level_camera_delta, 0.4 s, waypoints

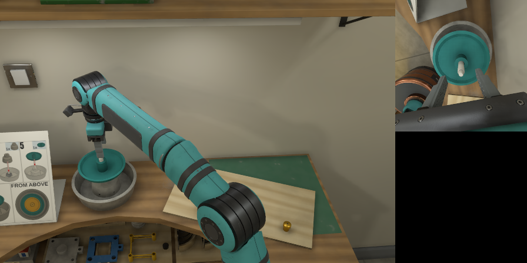R -287 829 917, 0 100 0, -8 0 100, 57. Camera 1034, 2 64 77, 100 -3 0

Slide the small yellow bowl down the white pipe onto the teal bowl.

R665525463500500500500
